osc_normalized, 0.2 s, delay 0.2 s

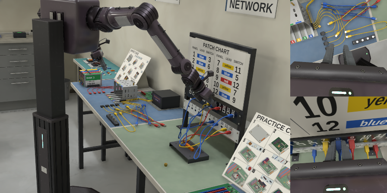R 319 -722 246, 61 -33 -72, -47 -88 0, 13. L 351 47 286, 28 -32 -90, -77 -64 -1, 23. Base. Camera -1178 -1418 805, 76 57 -31, 61 -79 4

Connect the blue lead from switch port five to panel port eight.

[0.000, 0.000, 0.000, 0.000, 0.000, 0.000, 0.58, 0.000, 0.000, 0.000, 0.000, 0.000, 0.000, 0.58, 0.000, 0.000, 0.000]
